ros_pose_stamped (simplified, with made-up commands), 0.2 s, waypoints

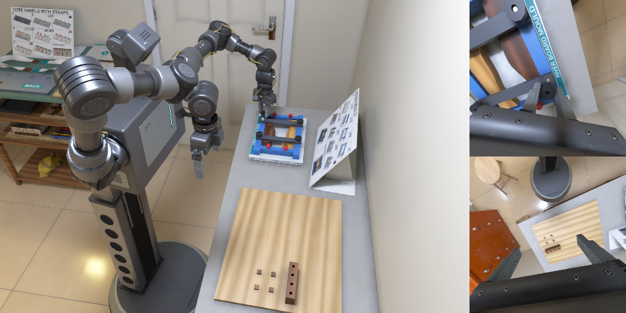R 364 -130 494, 0 0 -100, 0 100 0, 110. L 303 657 103, 1 1 -100, -90 44 0, 29. Base. Camera 735 -898 1282, -26 69 -67, 94 34 -1
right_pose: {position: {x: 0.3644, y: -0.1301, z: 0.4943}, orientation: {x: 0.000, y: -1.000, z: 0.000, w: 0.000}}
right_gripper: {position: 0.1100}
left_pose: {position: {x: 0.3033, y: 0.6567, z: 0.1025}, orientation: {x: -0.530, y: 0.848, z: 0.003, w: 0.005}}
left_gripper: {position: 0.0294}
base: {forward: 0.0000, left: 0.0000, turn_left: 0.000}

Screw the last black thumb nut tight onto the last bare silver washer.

right_pose: {position: {x: 0.3643, y: -0.1303, z: 0.4943}, orientation: {x: 0.000, y: -1.000, z: 0.000, w: 0.000}}
left_pose: {position: {x: 0.3005, y: 0.6516, z: 0.0963}, orientation: {x: -0.530, y: 0.848, z: 0.002, w: 0.006}}
left_gripper: {position: 0.0179}
